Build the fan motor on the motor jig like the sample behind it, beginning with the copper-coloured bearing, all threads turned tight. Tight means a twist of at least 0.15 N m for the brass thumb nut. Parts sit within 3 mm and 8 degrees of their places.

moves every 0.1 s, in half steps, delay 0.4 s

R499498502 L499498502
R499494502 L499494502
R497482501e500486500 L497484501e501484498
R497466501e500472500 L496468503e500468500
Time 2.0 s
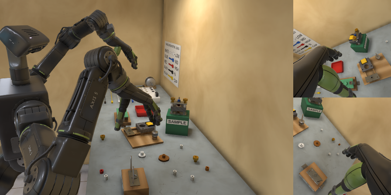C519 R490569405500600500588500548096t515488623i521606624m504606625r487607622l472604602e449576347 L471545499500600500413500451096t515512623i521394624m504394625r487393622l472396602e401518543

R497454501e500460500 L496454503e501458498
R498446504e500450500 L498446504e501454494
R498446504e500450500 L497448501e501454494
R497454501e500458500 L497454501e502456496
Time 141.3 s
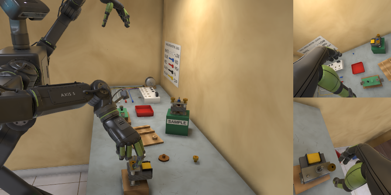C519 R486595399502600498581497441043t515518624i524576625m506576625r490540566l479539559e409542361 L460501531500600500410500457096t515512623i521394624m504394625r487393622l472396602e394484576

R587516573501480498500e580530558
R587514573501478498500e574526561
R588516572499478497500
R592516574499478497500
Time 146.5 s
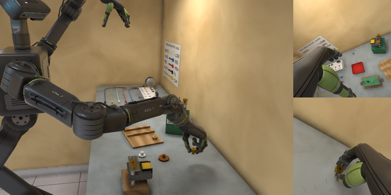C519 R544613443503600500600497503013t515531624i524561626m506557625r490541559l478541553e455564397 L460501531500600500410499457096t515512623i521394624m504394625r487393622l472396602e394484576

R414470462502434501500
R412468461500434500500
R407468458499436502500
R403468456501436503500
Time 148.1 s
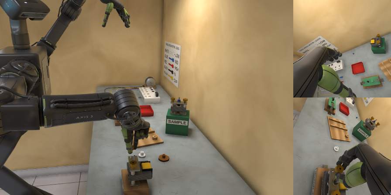C519 R486596415500600503523497597013t515531624i524561626m506557625r490542556l478542551e415545362 L460501531500600500410499457096t515512623i521394624m504394625r487393622l472396602e394484576

R496508503
R496506503
hold
R497498501i499494498r499501500l500500499
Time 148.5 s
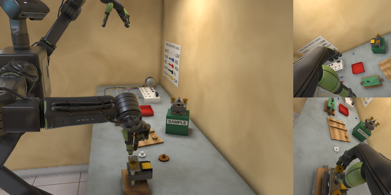C519 R487598415499600505523495597013t515531624i524561626m506557625r490542556l478542551e415545363 L460501531500600500410500457096t515512623i521394624m504394625r487393622l472396602e394484576

hold
hold
R499500502
R499502502
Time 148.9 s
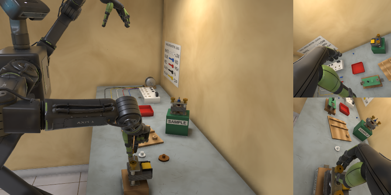C519 R486600415499600505523495597013t515531624i524561626m506557625r490542556l478542551e415545363 L460501531500600500410500457096t515512623i521394624m504394625r487393622l472396602e394484576

R499504502
R497504501500504500500
R497502501500526500500
R496500500500552500500t502504499i499494498m500498499l501500501
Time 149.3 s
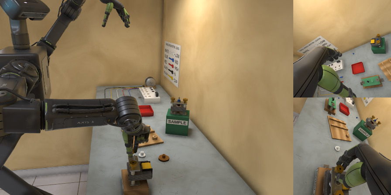C519 R487600415499600505523495597013t515531624i524560626m506557625r489543556l478542551e415545363 L460501531500600500410500457096t515512623i521394624m504394625r487393622l472396602e394484576

R496500500500570500500t502505499r500499501
R496500500500576500500l501500502e451468489
R496500500500572500500t502506499
R495500502500566500500t502507499i498493498m499497499
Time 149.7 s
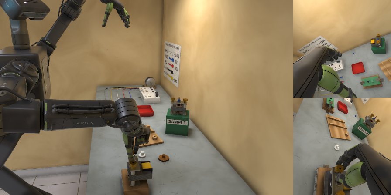C519 R487601416499600506530495595012t515531624i524561626m506557625r489543556l478542551e414544362 L460501531500600500410499457096t515512623i521394624m504394625r487393622l472396602e394484576

R496500503500560500500r500501499l500500499
R496500503500560500500t503507498
R496500503499562502500i499494498m500498499
R496496503500548500500t503508498
